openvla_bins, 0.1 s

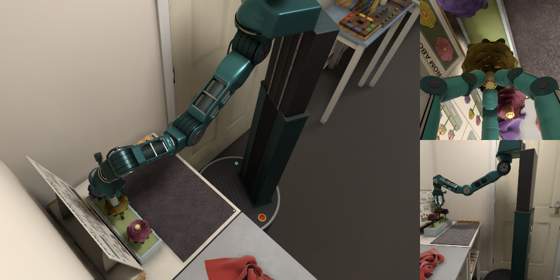R -316 189 1089, -4 58 81, 100 9 -1, 12, tips 0 -14 152, 13 7 152, -12 7 151. Base. Camera 1249, 5 -58 -81

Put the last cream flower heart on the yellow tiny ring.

128 128 128 128 128 128 0 128 125 129 131 130 130 125 130 130 128 128 128
